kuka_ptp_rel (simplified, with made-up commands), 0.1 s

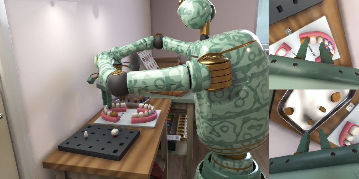R joints 125 33 -117 82 136 -92 25, 609 -219 97, 0 0 -100, -71 71 0, 26. L joints 99 13 -76 78 124 -124 -24, 581 40 99, 1 -1 -100, 76 -65 1, 32. Torso joints 188. Base. Camera 191 987 432, 25 -93 -26, -97 -24 -5

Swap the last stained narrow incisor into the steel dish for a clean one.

R: PTP_REL {A1 -0.31, A2 -2.22, A3 0.37, A4 -0.64, A5 0.20, A6 -0.08, A7 0.58}
L: PTP_REL {A1 0.09, A2 3.60, A3 -0.28, A4 2.08, A5 0.41, A6 0.71, A7 2.48}
